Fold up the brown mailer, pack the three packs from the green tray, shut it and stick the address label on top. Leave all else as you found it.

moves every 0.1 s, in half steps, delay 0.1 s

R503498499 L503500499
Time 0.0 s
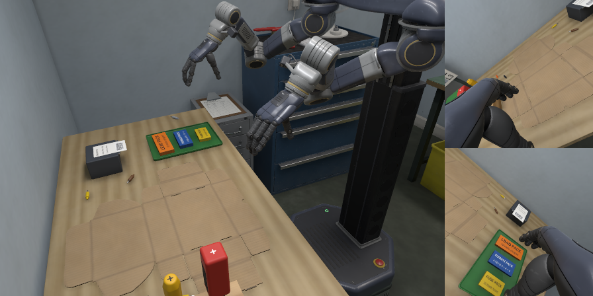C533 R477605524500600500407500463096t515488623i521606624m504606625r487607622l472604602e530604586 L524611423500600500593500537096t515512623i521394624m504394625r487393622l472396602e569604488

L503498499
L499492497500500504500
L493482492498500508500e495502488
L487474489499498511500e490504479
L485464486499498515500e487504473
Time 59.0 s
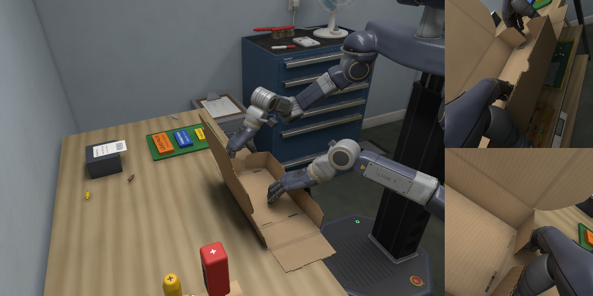C533 R510666470507600495407505465096t514491624i520604625m504601626r487602622l472600605e560651542 L542669429495600501593505464096t515516620i521394624m504393625r487393622l472396602e626633367

R515496430507500510500t502495499r500503500l500503498
R513500447507500503500t505495499i502506497
R510500463 Lt499500500
R501496507t503498499i501500499 Lm501507502
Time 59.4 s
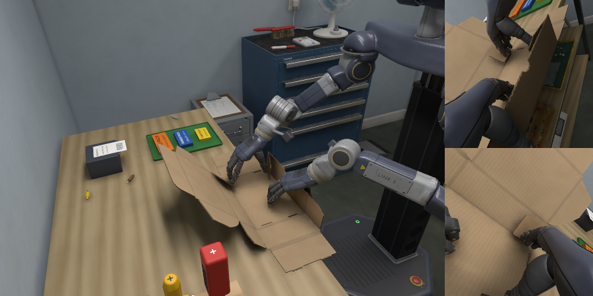C533 R513665456500600501406500465096t514487623i521610623m504606625r487607622l472604602e557648533 L542669429495600501593505464096t515516620i521394624m504393625r487393622l472396602e626633367

R487492564i500501499
R479490598t501499500i500502499e520514568
R474490604e524510570
R481492603t500501501i500501500e529512563
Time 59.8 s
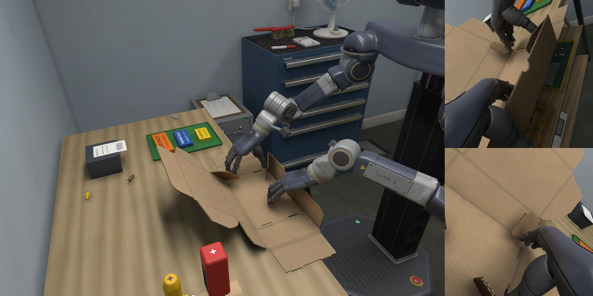C533 R510663470500600500406500465096t517485622i522606624m504606625r487607622l472605602e561651545 L542669429495600501593505464096t514516620i521394624m504393625r487393622l472396602e626633367

R492494602500500500500t499502501i499500500e537518560
R499496576t498502501
R501498533
Rt499501500
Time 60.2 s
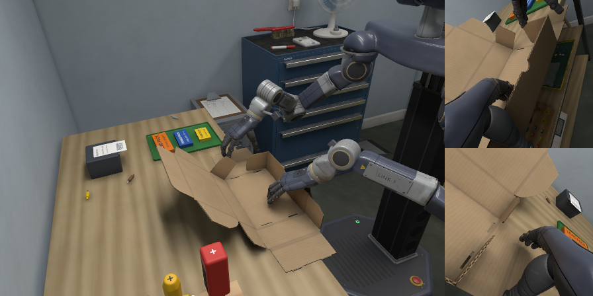C533 R508662489500600500406500465096t516487623i521606624m504606625r487607622l472605602e567654554 L542669429495600501593505464096t514516620i521394624m504393625r487393622l472396602e626633367

R501500498 Lm502507502
hold
hold
Lt501500500
hold
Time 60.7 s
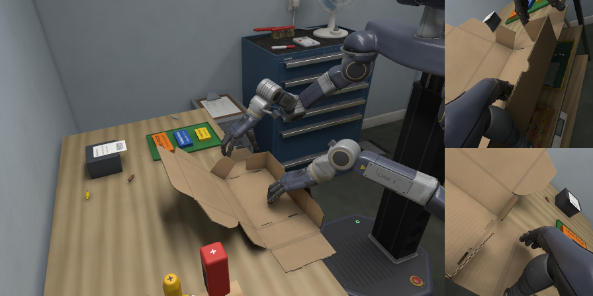C533 R508662489500600500406500465096t515488623i521606624m504606625r487607622l472605602e566654554 L542669429495600501593505464096t515517620i521394624m504394625r487393622l472396602e626633367

hold
R502500505489496500500
R505500513476490500500
R505500519467486501500 Lt499500500
R505500519466486503500
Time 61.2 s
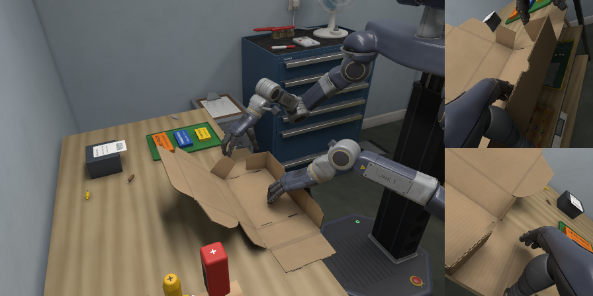C533 R509662490501599485409494459096t515488623i521606624m504606625r487607622l472605602e574659557 L542669429495600501593505464096t515517620i521394624m504394625r487393622l472396602e626633367

R505502519466486503500
R506504520466486503500 Lt499499500m502507502
R506504522465488504500
R503504523465488504500
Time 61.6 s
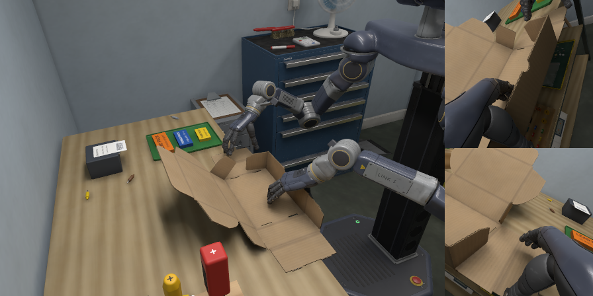C533 R510662494501591460414480453096t515488623i521606624m504606625r487607622l472605602e587666557 L542669429495600501593505464096t515517620i521394624m504394625r487393622l472396602e626633367

R504506521465486504500
R504510521465486504500
R503514523466488507500
R503514523466490507500
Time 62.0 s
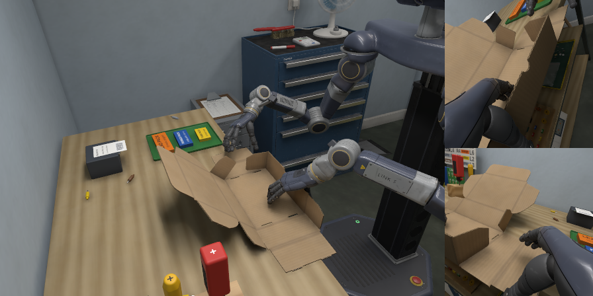C533 R510664498502578437420464452096t515488623i521606624m504606625r487607622l472605602e596671554 L542669429495600501593505464096t514516620i521394624m504393625r487393622l472396602e626633367

R502516521466488509500
R500520520467488510500
R497520521467490512500
R494520519468492514500
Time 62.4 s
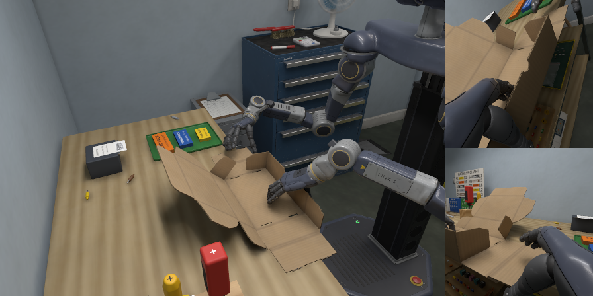C533 R510667502503559419427446458096t515488623i521606624m504606625r487607622l472605602e599673551 L542669429495600501593505464096t514516620i521394624m504393625r487393622l472396602e626633367

R485518513469494517500
R476512509470498519500
R472506505471502520500
R471498501474504524500
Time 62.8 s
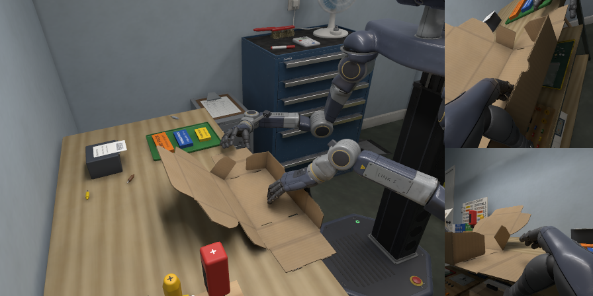C533 R505669504498538408437428471096t515488623i521606624m504606625r487607622l472605602e596672549 L542669429495600501593505464096t514516620i521394624m504394625r487393622l472396602e626633367

R479496497483504519500 Lt501500500
R492498499
hold
hold
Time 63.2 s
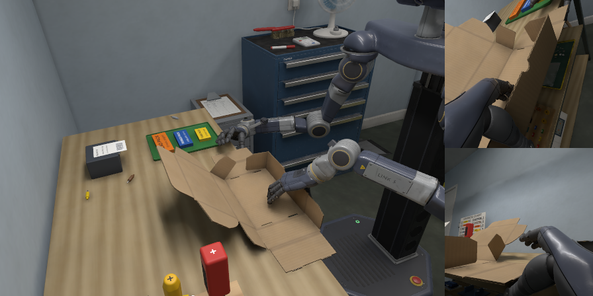C533 R502668503494531405443421478096t515488623i521606624m504606625r487607622l472605602e593672549 L542669429495600501593505464096t515516620i521394624m504394625r487393622l472396602e626633367

hold
Lt499499500
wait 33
Lt500500501
hold
hold
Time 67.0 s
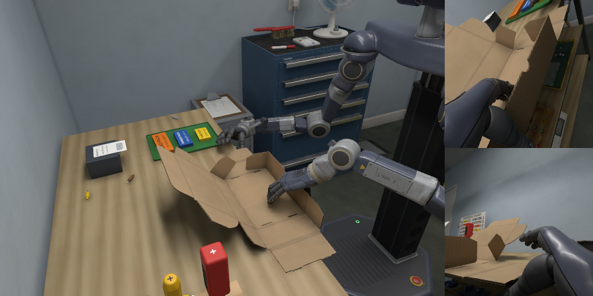C533 R502668503494531405442421478096t515488623i521606624m504606625r487607622l472605602e593672549 L542669429495600501593505464096t515515621i521394624m504394625r487393622l472396602e626633367

hold
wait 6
Lt500500499
hold
hold
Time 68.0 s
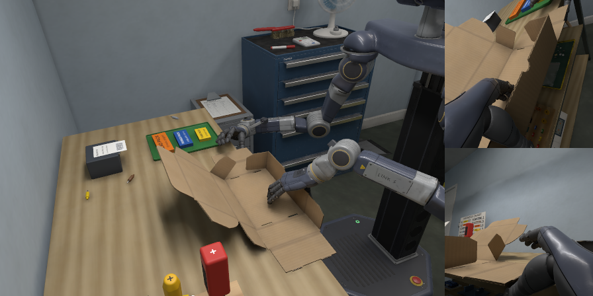C533 R502668503494531405442421478096t515488623i521606624m504606625r487607622l472605602e593672549 L542669429495600501593505464096t515517620i521394624m504394625r487393622l472396602e626633367

Lt500501500
hold
hold
hold
hold
hold
hold
Lt500499500
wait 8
R496460498492490492500e481488518
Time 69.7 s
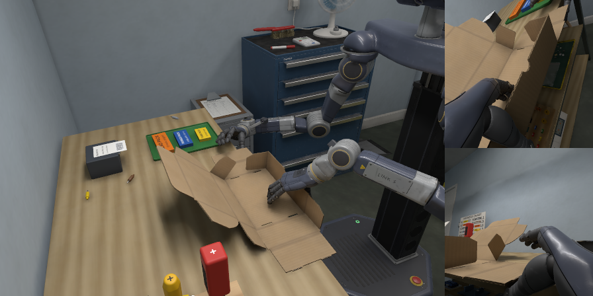C533 R502668503494531405442421478096t515488623i521606624m504606625r487607622l472605602e593672549 L542669429495600501593505464096t515517620i521394624m504394625r487393622l472396602e626633367

R490426498488480484500 Lt499500500
R482428492498486475500
R474446480507496468500
R468458473511500465500 Lm502506502
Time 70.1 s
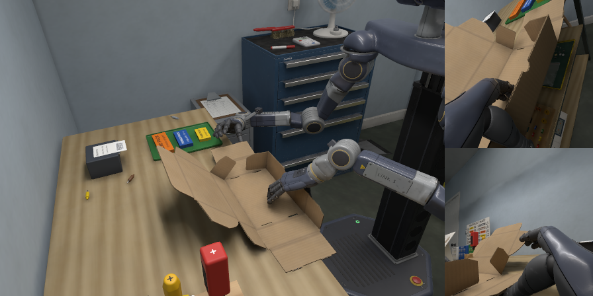C533 R500655502507528404434430474096t515487623i521606624m504606625r487607622l472605602e587667554 L542669429495600501593505464096t514517620i521394624m504394625r487393622l472396602e626633367

R465468469513500466500
R464474469513500466500
R462480466513498466500
R462490466513494466500t501502500e444456517
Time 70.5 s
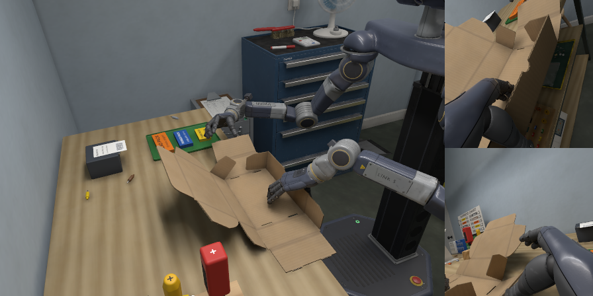C533 R492649495516534407418452468096t514487622i521606624m504606625r487607622l472605602e577661557 L542669429495600501593505464096t514517620i521394624m504394625r487393622l472396602e626633367

R464498469512494468500e442452514
R466500474514498469500t502503501
R470502478514500467500t502501500
R475506478514498467500t502499500
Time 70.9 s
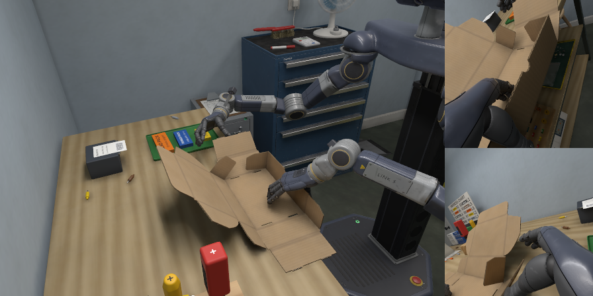C533 R485648489529538412411478461096t514487622i521606624m504606625r487607622l472605602e566651559 L542669429495600501593505464096t514517620i521394624m504394625r487393622l472396602e626633367

R480510476514498467500t502497499 Lt501500500
R489510471514498467500
R498510464516496468500
R505512454516494470500
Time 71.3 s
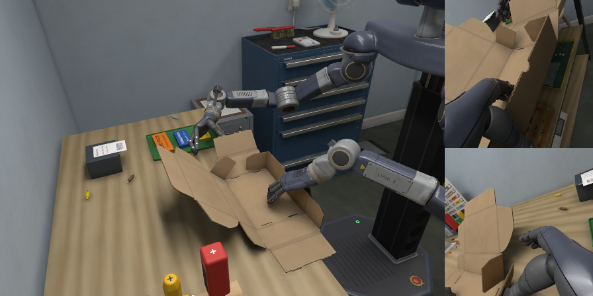C533 R482650483541538417410506458096t515484620i521606624m504606625r487607622l472605602e557642556 L542669429495600501593505464096t515517620i521394624m504394625r487393622l472396602e626633367

R512514448516492470500
R515516441511488470500 Lt499500500
R517516436504484471500
R524512441500484476500
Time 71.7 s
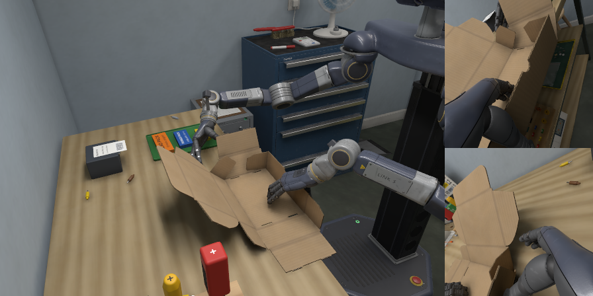C533 R485654472557535425418530452096t515483620i521606624m504606625r487607622l472605602e550635546 L542669429495600501593505464096t515517620i521394624m504394625r487393622l472396602e626633367

R531506455497486481500t501501500e488488467 L506516501499504488500
R538498478499492488500i501500500e505508502 L505516498499510488500
R542492499500500496500e520526533 L504516495498514490500
R542490510500506500500t500500501i501499500 L504516495498514490500
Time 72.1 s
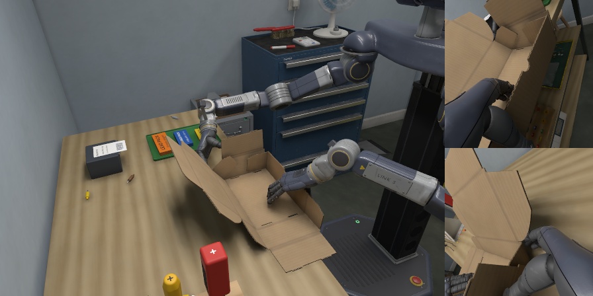C533 R492654464566526430426540445096t515483620i520606624m504606625r487607622l472605602e551637546 L542669429496600501592505460096t515517620i521394624m504394625r487393622l472396602e626632366

R538490508501510503500t500500501 L503516497498514490500
R531492503504514506500 L505516498
R526492501504518506500t500501500m500499501
R521492498504524506500
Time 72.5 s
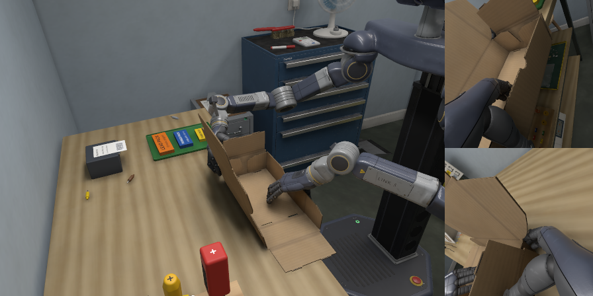C533 R499652466559529425421538453096t515483621i521606624m504607624r487607621l472605602e559644555 L542669428495600501589505454096t515517620i521394624m504394625r487393622l472396602e627632366

R516494494507526505500m501498501r501499500 Lm502505503
R512496492507524505500
R509500489504522506500
R510502487502520510500e521514516
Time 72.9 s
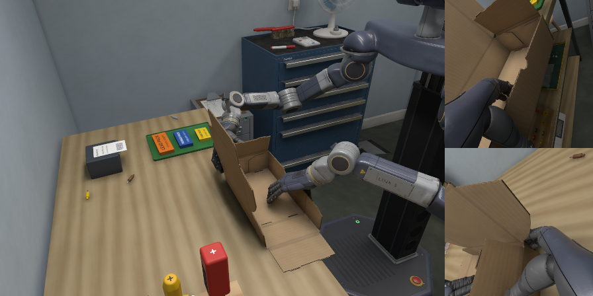C533 R501652465543534416412537470096t513483620i521606624m504607625r488607621l472605602e565648560 L542669428495600501589505454096t515517620i521394624m505395626r487393622l472396602e627632366

R511506485502520514500t503501500 Lm501504502
R509508484501520518500
R506510485499516522500 Lt499499500m500503501
R506510487498512523500t501501502i501498501
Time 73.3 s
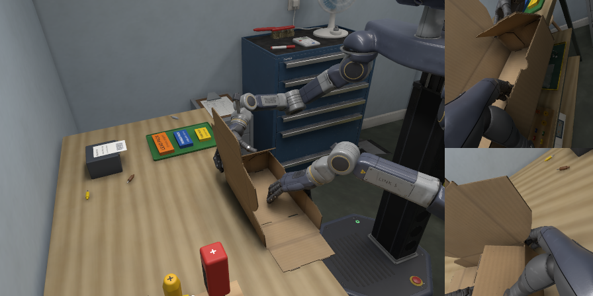C533 R502653463527538411405527483096t516481619i520607623m504606626r488607621l472605602e570653562 L542669428495600501589505454096t515517620i521394624m505395626r487393622l472396602e627632366

R506510487497508521500t500502502i501496502m500501500
R504508491498504514500t498502502i501494502 Lm500503501
Rt497503501i501493502
Rt496504501i502493502 Lm501502502
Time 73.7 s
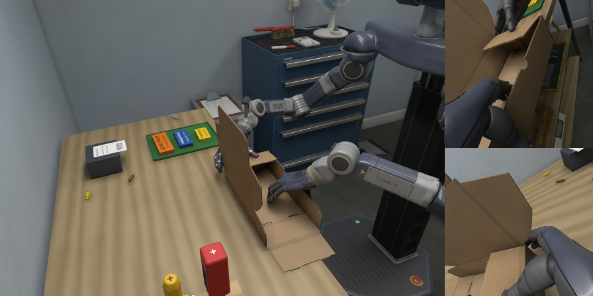C533 R502654462517538409402516488096t518481620i520604625m504607626r488607621l472605602e574657562 L542669428495600501589505454096t514517620i521394624m504394625r487393622l472396602e627632366

Rt495504500i502495501
R503504493t494504501
R503504493505500502500t494503501i502496501
R502504495514510504500t493502501i502495502 Lm500502501
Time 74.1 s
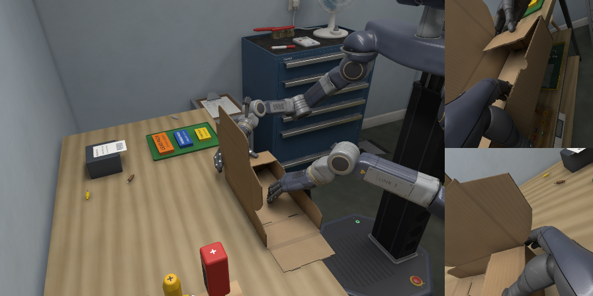C533 R502654462517538409402516488096t517482619i521600625m504607626r488607621l472605602e574657562 L542669428495600501589505454096t514517620i521394624m504394625r487393622l472396602e627632366

R503504497523522503500i501494502
R505504498527526503500t494503501
R503504499527526503500i501497501 Lt500500501
R501504503528528501500i501499500
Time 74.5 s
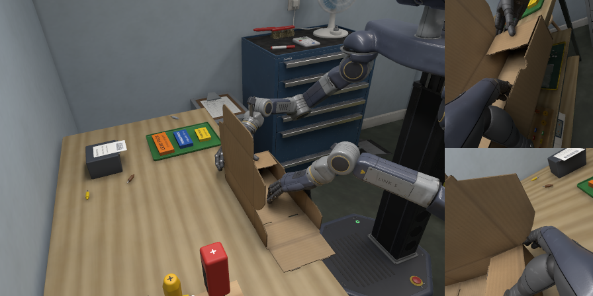C533 R502655462503552415402516506096t513482619i521596627m504607626r488607621l472605602e572656560 L542669428496600501589505454096t514517620i521394624m504394625r487393622l472396602e627632366

R502502505529528499500i501500500
R514502504532520501500i500501499e465478485
R525504502535512505500t499502501i499505499e466474487 Lt501501499
R527506499536506512500t499501500i499507498e469476486 Lm500502502
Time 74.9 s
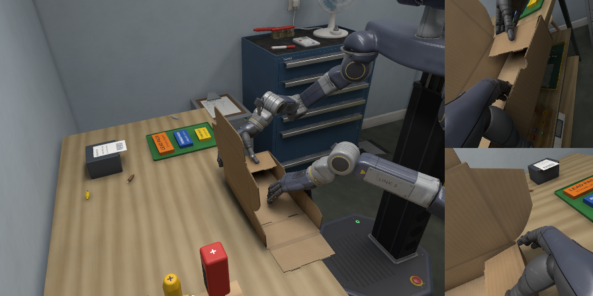C533 R504655464489569429404512526096t512483620i522597626m504607626r488607621l472605602e566652556 L542669428496600501589505454096t514517621i521394624m504394625r487393622l472396602e627632366

R521506496537502516500t499501500i499507498 Lt501500500
R512508497537500516500t499501500
R504508495537498516500i500503499
R502510495537500516500 Lt500499500
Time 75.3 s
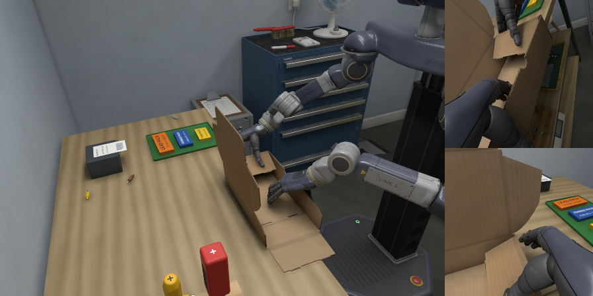C533 R508657464480583449404494528096t515484620i521605624m504607626r488607621l472605602e560647552 L542669428496600501589505454096t515517620i521394624m504393625r487393622l472396602e627632366

R500512496537502516500e468470473 Lm500503502
R499512497537502514500e469468471 Lt499499500
R498512499538502512500e471472467 Lt499500500
R497512501538500512500e475474467 Lt499500500
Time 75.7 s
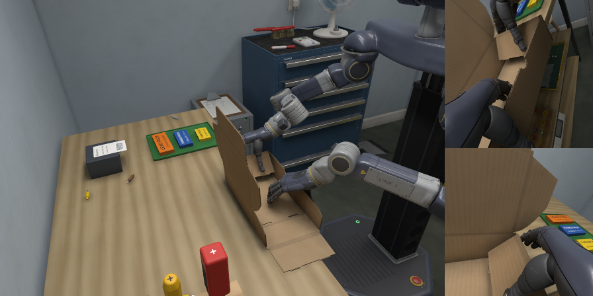C533 R508658464469591473406476525096t515483620i521606624m504607626r488607621l472605602e553641545 L542669428495600501589505454096t515517620i521394624m504393625r487393622l472396602e627632366

R497512501538498512500e479474469
R497510503536498512500e481474470
R497510503537494510500
R498506505536488507500 Lm501503502
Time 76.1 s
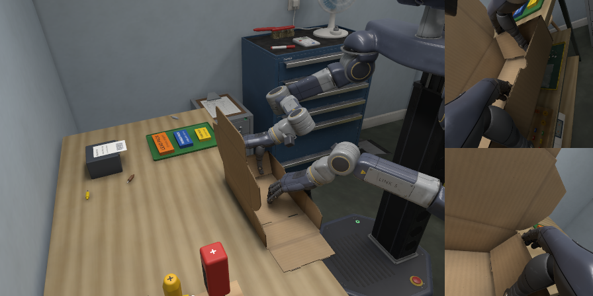C533 R508660465461592497409462516096t514484620i520607624m504607626r488607621l472605602e549635539 L542669428495600502589505454096t514517620i521394624m504393625r487393622l472396602e627632366

R497502507535484505500i501498501
R498500510533480499500
R497500512528478495500t494501500i503497501
R498498510523480493500t488502500
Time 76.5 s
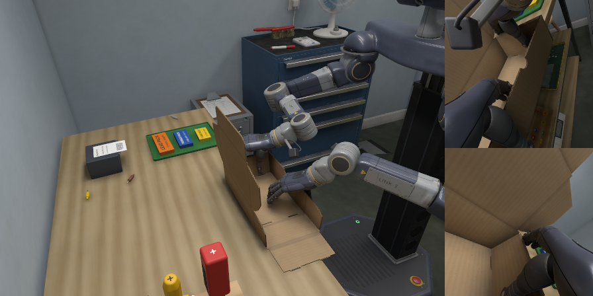C533 R508660467458590514409459496096t525483620i518607623m504607626r488607621l472605602e547631539 L542669428495600502589505454096t515517620i521394624m505393625r487393622l472396602e627632366

R500496509520484489500t483502500e493476512 L503516503496502489500m500504502
R499496508516488489500t479502500i505497501e493478510
R499498506510490493500t477502499 L504516502
R501504503505492504500t477502499i506495502 Lm500504502
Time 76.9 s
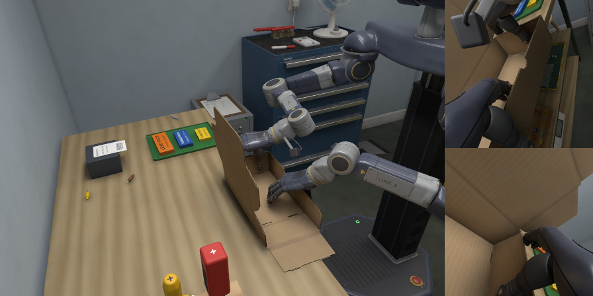C533 R508659468463590521407465486096t525484621i518606623m504607626r488607621l472605602e546628540 L542669428495600501588505453096t515517620i521394624m504393625r487393622l472396602e627632366

R501508503503494512500i506494502
R499508502502494510500t483502499i506492503
Rt482503499i506491503
Rt482504499i507490503
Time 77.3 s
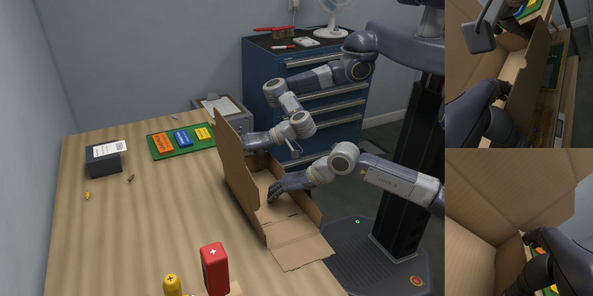C533 R507659468457588521410459486096t516482620i518605624m504607626r488607621l472605602e546628540 L542669428496600501588505453096t515517620i521394624m504393625r487393622l472396602e627632366

Rt482505498i507489503
R501508503504496502500i507489503
R503508499499506502500t485506499i507488503 Lm500505502
R502500495491516500500t490506500i507487503
